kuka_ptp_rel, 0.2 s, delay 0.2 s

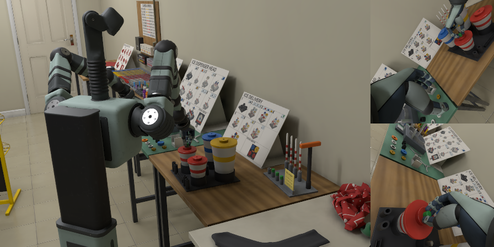R joints 142 -10 13 125 11 21 16, 481 -122 145, 2 0 -100, 100 1 2, 9, tips 12 28 105, 20 51 105, 5 50 105, -8 35 51. L joints 138 31 28 105 12 -16 -62, 534 142 228, 2 1 -100, -64 77 -1, 54, tips 13 -6 104, 18 -72 106, 3 -73 105, -10 -73 102. Torso joints 752. Base. Camera -1095 -905 813, 85 42 -31, 43 -90 -5

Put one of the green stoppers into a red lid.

R: PTP_REL {A1 1.19, A2 0.63, A3 -0.17, A4 0.30, A5 -0.35, A6 -0.87, A7 -0.72}
R: GRIP(13.9)
R: SET_thumb({thumb_x -0.1, thumb_y -2.4, thumb_z 0.2})
R: SET_index({index_x 0.1, index_y 2.5, index_z 0.1})
R: SET_middle({middle_x 0.0, middle_y 2.1, middle_z 0.2})
